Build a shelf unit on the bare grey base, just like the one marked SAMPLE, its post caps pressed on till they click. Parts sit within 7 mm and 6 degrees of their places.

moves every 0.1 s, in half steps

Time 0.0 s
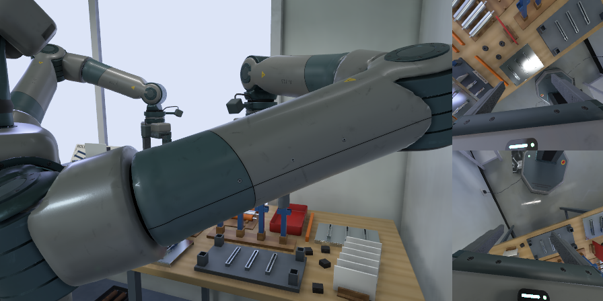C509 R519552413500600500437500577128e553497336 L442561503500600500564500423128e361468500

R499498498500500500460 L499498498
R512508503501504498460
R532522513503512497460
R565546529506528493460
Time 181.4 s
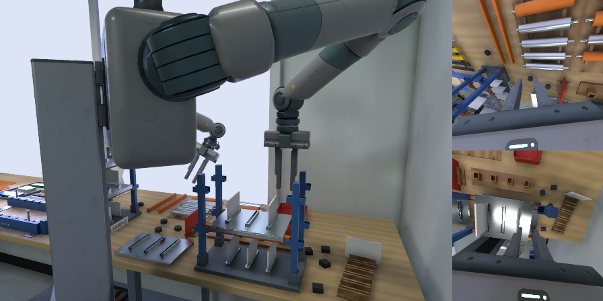C509 R548564474500600501593501464029e582451412 L455592598452586480586540467031e417494587

R633462469 L367548635
R653482479e527512425 L368558631504502499500
R664508492 L372570624
R665538517 L387578605
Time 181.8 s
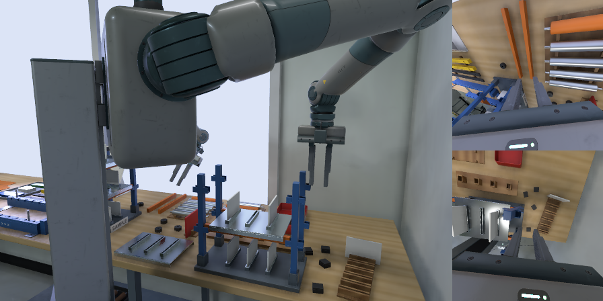C509 R573562471499600501593501464029e587452398 L434602619453586481586540467031e413494586

R661560541 L406582582
R656570560 L436576551
R646568572 L459562528
R630560570 L478540511
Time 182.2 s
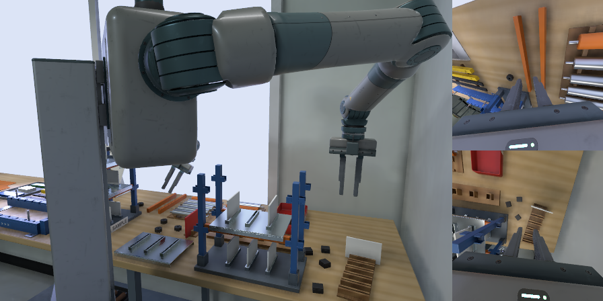C509 R599573481498600500593502464029e589467402 L423615628452586481586540467031e417501586

R614548561
R589532544
R565520529
R537510515 L499498496
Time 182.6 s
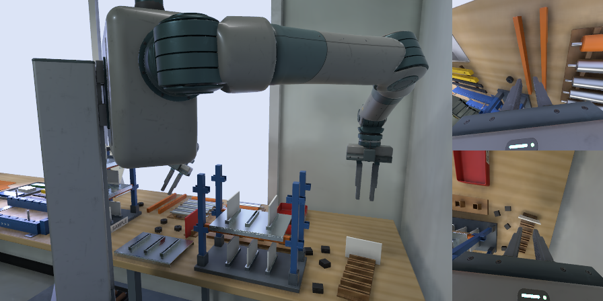C509 R613579488499600500593501464029e587479412 L422616629452586482585540467031e417503586

R517504507
hold
hold
hold
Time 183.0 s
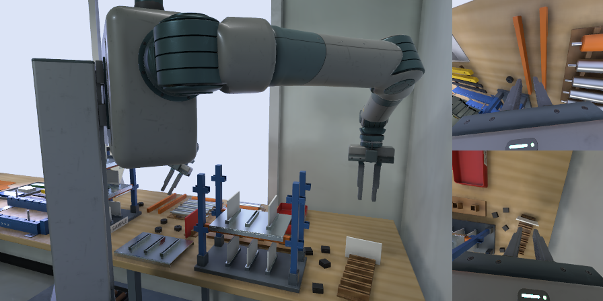C509 R615579489499600501593501464029e586481414 L422616629452586482585540467031e418503586

hold
hold
hold
R499498498 L501498498
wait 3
L490512497e518512503
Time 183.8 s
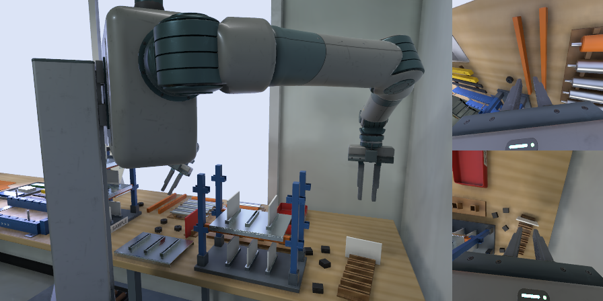C509 R615579489500600501593501464029e586481414 L423616629452586482585540467031e418503586

L482528499
L475546501
L474554505500500500500
L474550505
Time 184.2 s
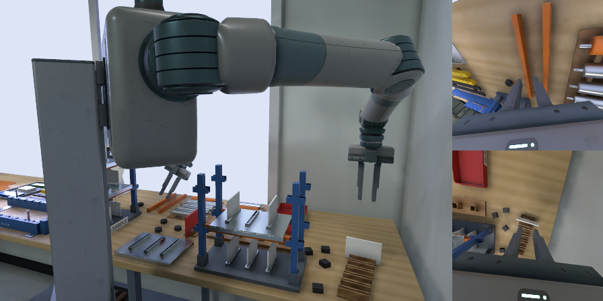C509 R615579489500600501593501464029e586481414 L419623629452586482585540467031e421507586

L478540504
R499498498 L487524501
hold
hold
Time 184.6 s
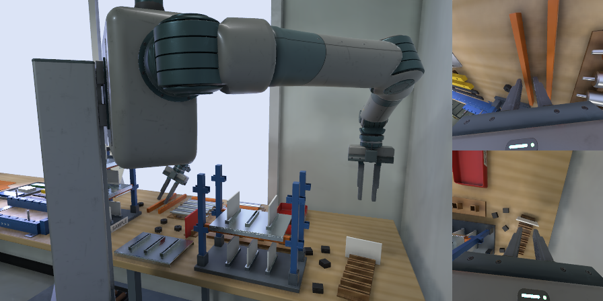C509 R615579489500600501593501464029e586481414 L417629630452586482585540467031e423512585

L499498498500500500469
hold
L499498498
hold
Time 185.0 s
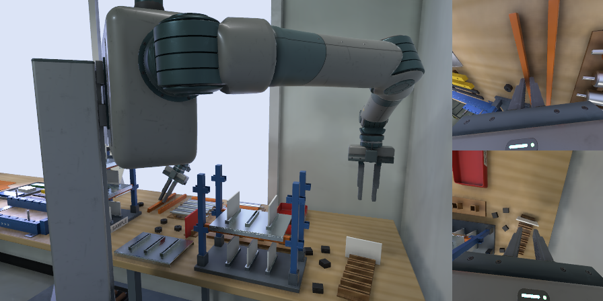C509 R615579489500600501593501464029e586481414 L417628630452586481585541467012e424512585

hold
hold
L499476496
L502446492
